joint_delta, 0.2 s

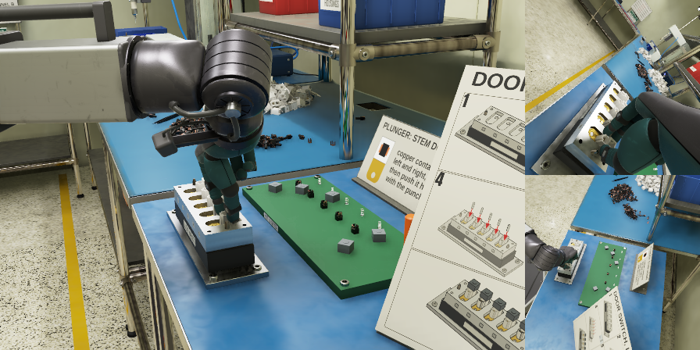R joints 27 91 124 40 -101 -117, 604 -153 78, 17 5 -98, -2 100 5, 10, tips 15 35 122, 23 61 122, 6 59 123, -8 30 67, -17 31 59. Torso joints 584. Base. Camera 420 -818 368, 31 89 -34, 94 -34 -4

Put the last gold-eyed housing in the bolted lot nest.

R500500500500501500499t500500499i500501500m501500500r500499499l500500499
